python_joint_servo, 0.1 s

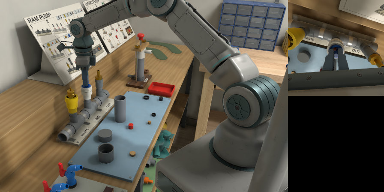R joints 3 56 29 66 -26 65 -27, 695 135 958, 0 0 -100, 81 -59 0, 8. Torso joints 564. Base. Camera -204 589 1433, 67 -57 -48, -64 -77 4
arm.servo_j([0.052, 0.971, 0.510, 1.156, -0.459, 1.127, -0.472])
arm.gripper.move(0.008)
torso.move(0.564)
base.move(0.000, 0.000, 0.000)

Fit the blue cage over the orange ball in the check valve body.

arm.servo_j([0.052, 0.972, 0.509, 1.161, -0.460, 1.120, -0.471])
arm.gripper.move(0.000)
